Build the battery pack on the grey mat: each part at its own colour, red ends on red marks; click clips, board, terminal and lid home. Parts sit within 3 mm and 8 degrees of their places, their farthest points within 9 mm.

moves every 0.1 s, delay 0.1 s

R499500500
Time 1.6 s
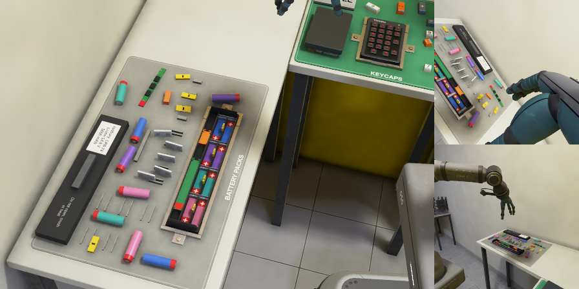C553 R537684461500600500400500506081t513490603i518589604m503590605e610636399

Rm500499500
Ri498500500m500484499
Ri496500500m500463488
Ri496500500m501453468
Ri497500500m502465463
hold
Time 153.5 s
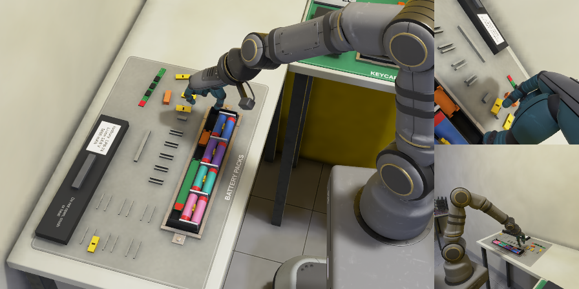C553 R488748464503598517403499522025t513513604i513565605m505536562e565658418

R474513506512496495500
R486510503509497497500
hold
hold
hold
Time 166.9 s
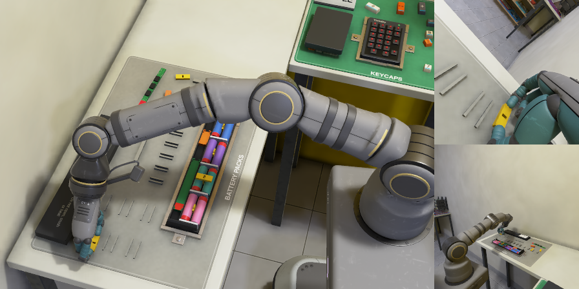C553 R441763388500600500474500403017t514518590i514558591m505537560e521701423

Rt501507498
Rm500500497
R500496500
R500490500500502500500
R502482501500516500500m500500498
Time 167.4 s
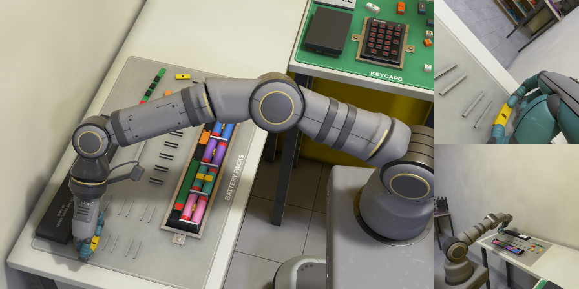C553 R441762388500600500474500404017t514519591i514558591m505537556e521700423

R505475502500531500500
R517473507499544500500
R532474513499550500500t499507497m500501498
R553481522499553500500
R571490529500554500500
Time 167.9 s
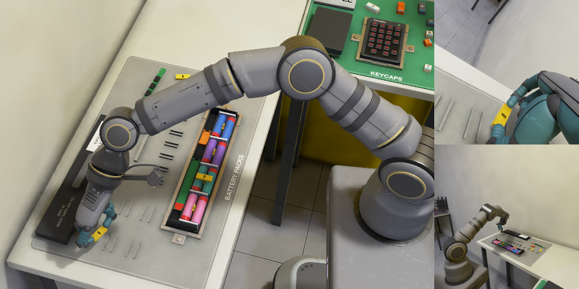C553 R448752391500600500430499429017t514519591i514558591m505538553e536677425

R583497534500554500500
R585501536500553499500
R570503531500545499500
R550503522500535499500
R534502514500528499500
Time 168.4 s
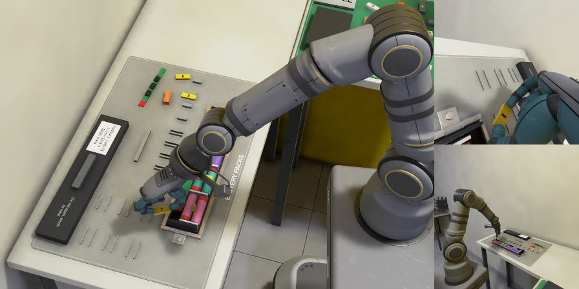C553 R476752402499600500401499486017t514519591i514558591m505538553e564657411

R525501510500523500500
R522501508500522500500
R519503507500523500500
R516506507500524500500
R511506506500521500500
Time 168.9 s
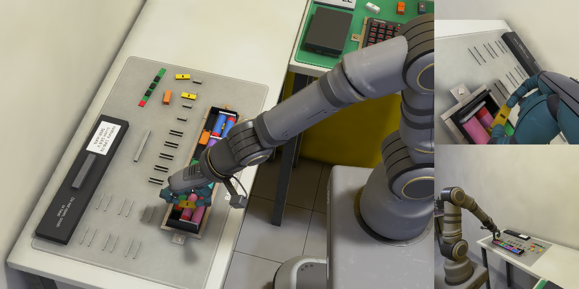C553 R485753405500600500401500517017t514519591i514558591m505538553e571655405

R506504505500515501500
hold
hold
hold
hold
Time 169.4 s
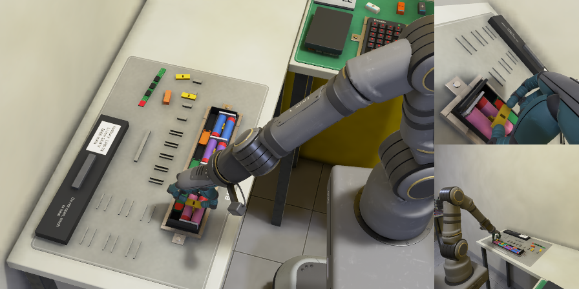C553 R487754406499600500404499529017t514519591i514558591m505538553e571655405

hold
hold
Rt500510496i502488496
Rt500512495i502486494
Rt501513495i503485494
hold
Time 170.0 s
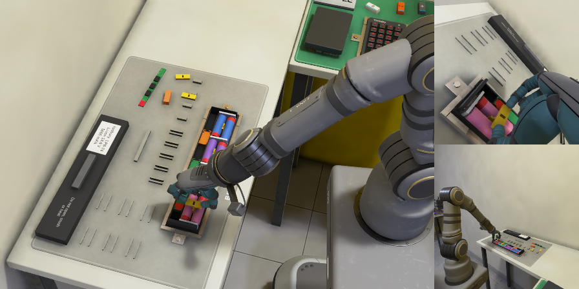C553 R487754406499600500404500529017t513519591i514558592m505538553e571655405

hold
hold
hold
Re500500504
hold
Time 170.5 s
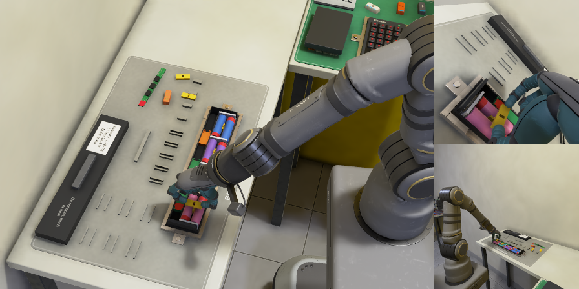C553 R487754406499600500404500529017t513519591i516557592m505538553e571655405

hold
hold
R500501501493499500500e500500507
R500503501486499501500
R500505503480499501500
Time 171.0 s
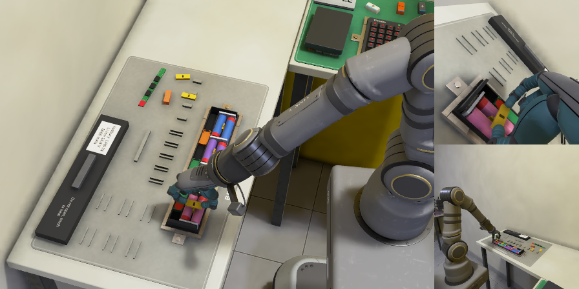C553 R487755406500600496404501529017t513519591i516557592m505538553e571655407

R499504504478500502500
R498503504484501503500
R497502503
R498504502
R499506501498500500500
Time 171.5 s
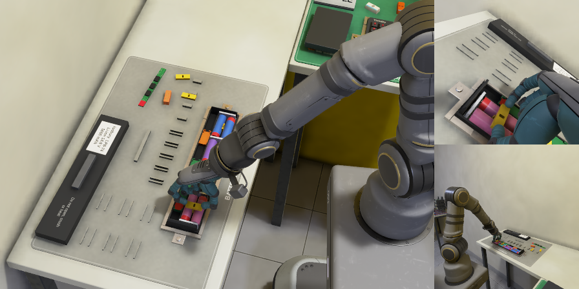C553 R487756406497597477404504529017t513519591i516557592m505538553e570656414

R500507500
R500508500
hold
hold
hold
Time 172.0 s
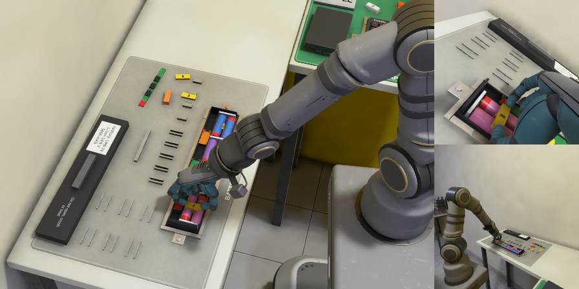C553 R487757406497597476404504529017t514518590i516557591m505538553e568656414

hold
hold
hold
R501503500t501508498i501492497
R501500500t500501500i500499500
R500499500t500499500i500501500
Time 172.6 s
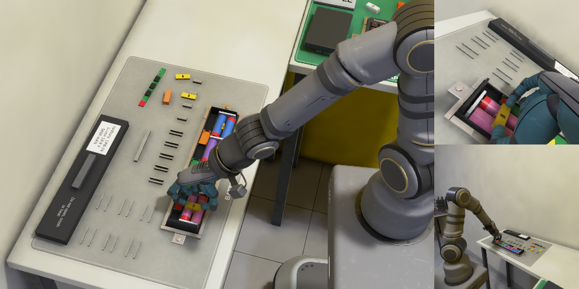C553 R487757406497597476404504528017t514518590i516558591m505538553e569656414

R500497501t500498500i500502500
R500491503t500497500i500502500
R500484507t500496500i500503500
R499482519501501500500t499493501i498508501m500499504
R498483532503502500500t499496500i498508500m500498506
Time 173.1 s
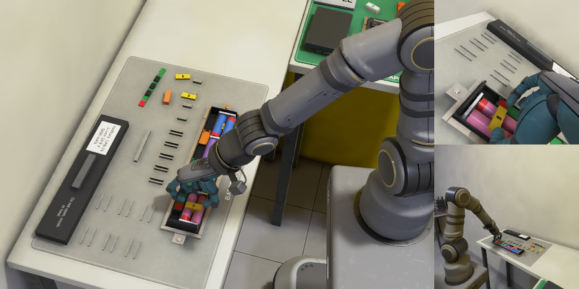C553 R487754408498597476404505529025t513513590i515562591m505538554e572656416

R497488547505503500500t500498500m500498506
R496493559506503500500i499502500m500500505
R496497566506503499500m500500504
R496500570506503499500
R496501571506504499500
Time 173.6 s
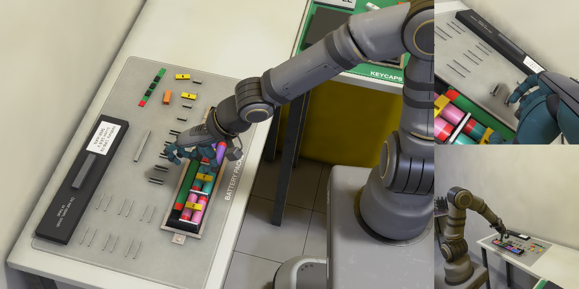C553 R485751429497598483405503532028t513511590i513568591m505536562e575658425

R496501571506504499500
R496501571506504499500
R496500571507503499500
R495500572507503498500
R495501571507504498500
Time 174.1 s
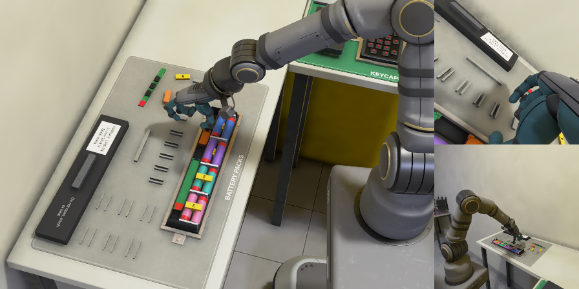C553 R484751456498600491407501537028t513511590i513567591m505536562e575663437

R496503565506504498500
R497506557506504499500
R498509543506503499500
R498512530505503499500
R499510517
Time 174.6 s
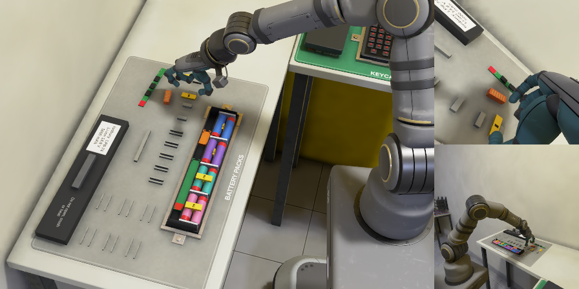C553 R483753477500600498409501541028t513511590i513567591m505536562e572668445

R499507508502501500500
hold
hold
hold
hold
R500511500t500505500i500495500
